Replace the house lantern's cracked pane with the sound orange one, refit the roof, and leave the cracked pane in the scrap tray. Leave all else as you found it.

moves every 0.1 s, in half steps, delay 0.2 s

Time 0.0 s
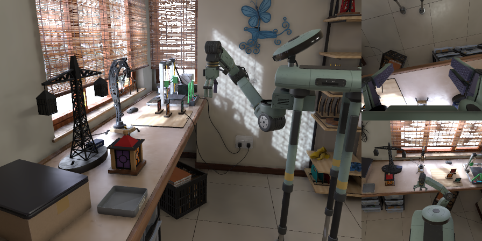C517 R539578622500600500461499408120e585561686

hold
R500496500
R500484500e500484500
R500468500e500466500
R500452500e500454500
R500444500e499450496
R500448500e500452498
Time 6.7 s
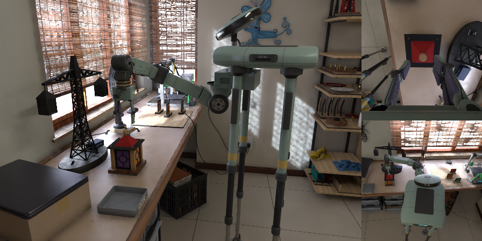C517 R436590551500600500402500520055e467551633

R494544499
R496544501
R498542500
R500536498
R502522500
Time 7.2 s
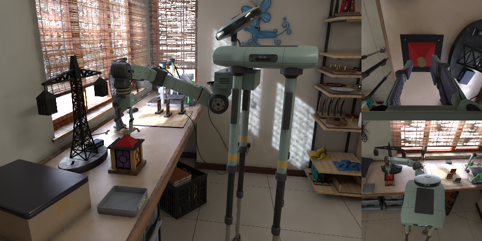C517 R435599551500600500402500520042e466554634

R500508500
hold
hold
R500500500500500500471
hold
hold
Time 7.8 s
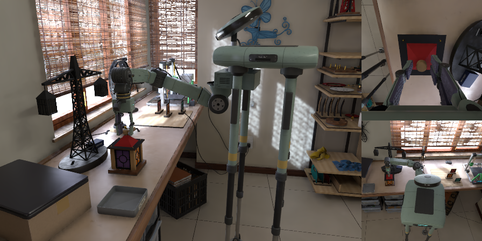C517 R435603551500600500402500520042e465556635

hold
hold
hold
hold
hold
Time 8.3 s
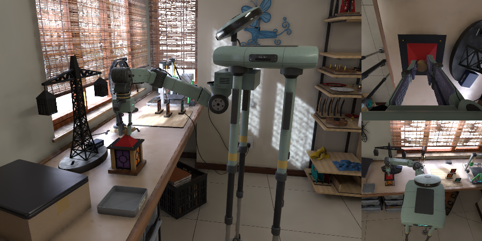C517 R435603551500600500402500520022e465556635

R500498500
R500486500
R500472502
R506464519
R512462540
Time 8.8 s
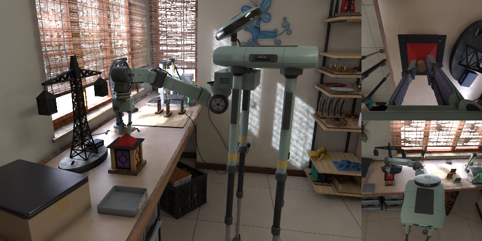C517 R435602551500600500402500520022e465556634

R521474571
R526490595
R529500608
R531504610
R528526594
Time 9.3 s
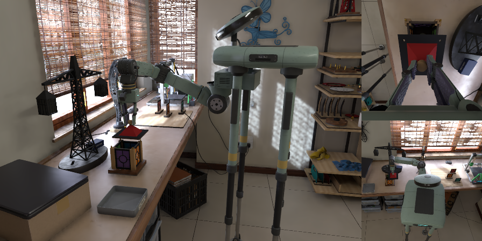C517 R439596567499600500402500520022e469552647

R523554579
R514586558
R510600537
R508606527
R507600523
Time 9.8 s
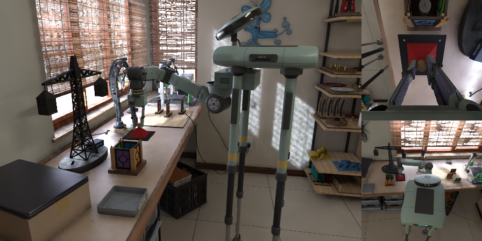C517 R445609587500600500402500520022e475557670

R506586519
R504568509
R503542504
R500526500500500500520
R500512500
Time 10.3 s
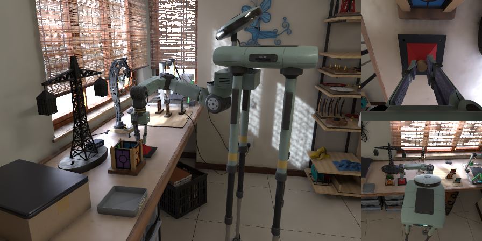C517 R446631591500600500402500520022e475568677

hold
hold
hold
hold
hold
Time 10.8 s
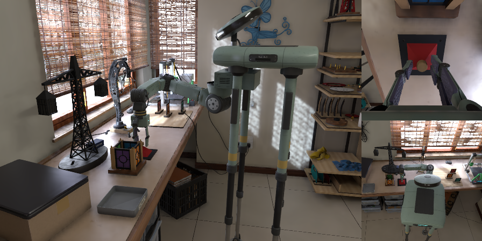C517 R446633591500600500402500520042e475570677

hold
R500476498
R500450492
R500424471
R500416449
R500414431
R500422420500502500500
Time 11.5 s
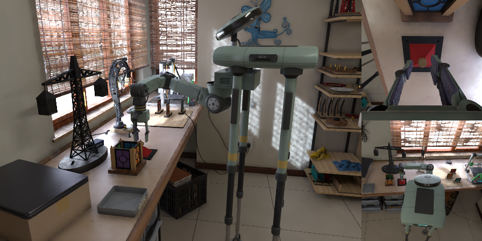C517 R446625589500600500402500520042e475565675

R499444404
R498470394
R500492392
R501498396
R499500416
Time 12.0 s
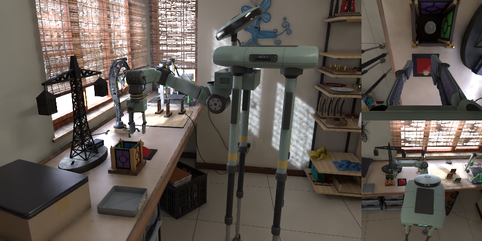C517 R446608567501600500402501521042e469556654

R499502437
R499502467
hold
R498500500
hold
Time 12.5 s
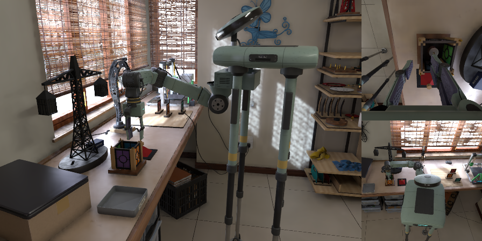C517 R446608548501600500402500521042e465556636

R500504500500500500482
R500520500
R500536500
R500546502
R500548502
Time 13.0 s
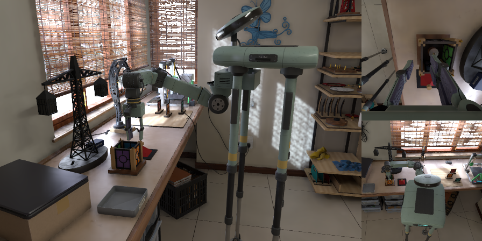C517 R446609548500600500402500521037e465557636

R500546500
R500542500
R500524498
hold
hold
